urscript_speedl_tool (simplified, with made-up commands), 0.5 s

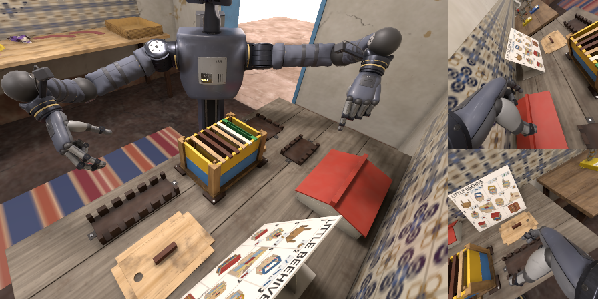R -319 389 420, 71 65 28, 8 33 -94, 87, tips 15 -4 125, 24 97 126, 6 97 125, -10 40 66, -21 39 60. L 377 337 523, 0 100 -1, 50 0 87, 54, tips 15 0 124, 15 -94 126, 6 -43 74, -10 -40 66, -21 -39 60. Base. Camera 635, 3 67 74, 100 -4 0

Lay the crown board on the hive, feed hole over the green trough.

right: speedl(in_tool([0.124, 0.047, 0.049, -0.18, -0.53, 0.38]), a=5)
right: rq_move(25)
right: set_thumb([0.000, 0.000, 0.000])
right: set_index([0.000, 0.000, 0.000])
right: set_middle([0.000, 0.000, 0.000])
right: set_ring([0.000, 0.000, 0.000])
right: set_little([0.000, 0.000, 0.000])
left: speedl(in_tool([0.000, 0.000, 0.000, 0.00, 0.00, 0.00]), a=5)
left: rq_move(111)
left: set_thumb([0.000, 0.000, 0.000])
left: set_index([0.000, 0.000, 0.000])
left: set_middle([0.000, 0.000, 0.000])
left: set_ring([0.000, 0.000, 0.000])
left: set_little([0.000, 0.000, 0.000])
set_base([0.000, 0.000, 0.000])
